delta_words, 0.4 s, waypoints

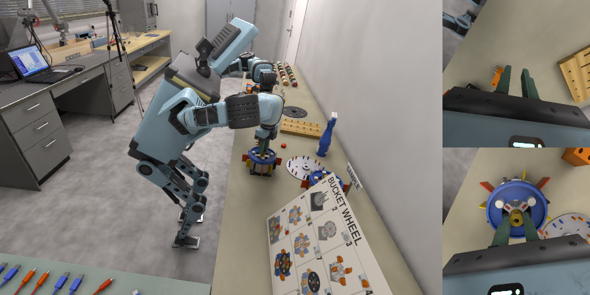R 215 594 857, -1 100 1, 68 0 73, 26. L 249 562 1144, 0 100 0, 91 0 42, 21. Base. Camera 708, 2 57 82, 100 -3 0

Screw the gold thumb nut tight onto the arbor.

R up 1 tipnear 1 cw 45 close 26 L down 1 B500500500
